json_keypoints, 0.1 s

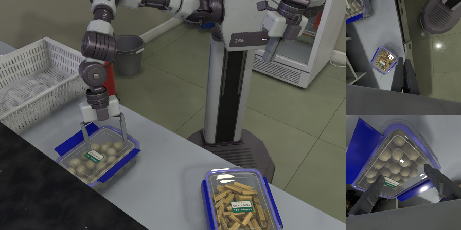R 489 -565 98, 28 7 -96, -25 97 0, 103. L 501 -100 359, 0 -23 -97, -32 92 -22, 4. Camera 1286 -456 863, -76 9 -64, 12 99 0
{"right": {"points": [455.8, -573.2, 213.3, 504.6, -624.3, 98.5, 473.8, -505.4, 98.2]}, "left": {"points": [501.1, -72.3, 476.0, 497.1, -89.2, 356.7, 504.6, -110.9, 361.9]}}

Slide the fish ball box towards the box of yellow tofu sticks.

{"right": {"points": [453.8, -525.4, 204.4, 505.5, -573.0, 89.1, 465.1, -455.7, 89.3]}, "left": {"points": [508.5, -90.2, 451.6, 506.7, -116.4, 334.1, 514.5, -134.0, 339.6]}}
